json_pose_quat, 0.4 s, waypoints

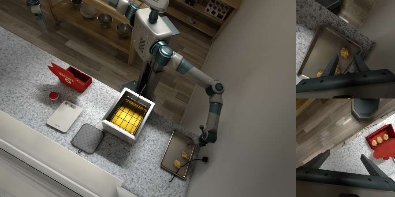R 704 -403 338, 0 -1 -100, 15 99 0, 128. L 46 855 65, 0 0 -100, -96 28 0, 60. Base. Camera 678 741 1214, -38 -30 -87, -85 49 20
{"right": {"position": [0.704, -0.403, 0.338], "rotation": [0.002, 0.074, 0.997, -0.003], "gripper": 0.128}, "left": {"position": [0.046, 0.855, 0.065], "rotation": [0.000, -0.601, 0.799, -0.001], "gripper": 0.060}, "base": [0.000, 0.000, 0.000]}

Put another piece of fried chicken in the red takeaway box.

{"left": {"position": [0.045, 0.856, 0.023], "rotation": [0.000, -0.618, 0.786, -0.001]}}
